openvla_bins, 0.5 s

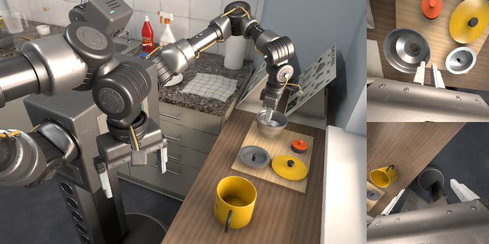R -97 114 564, -1 80 60, -84 32 -44, 110. L 339 -19 1103, -1 80 60, -48 52 -71, 16. Base. Camera 1629, 1 -80 -60

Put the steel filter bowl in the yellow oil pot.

128 128 128 128 128 128 255 130 149 140 128 128 128 36 128 128 128
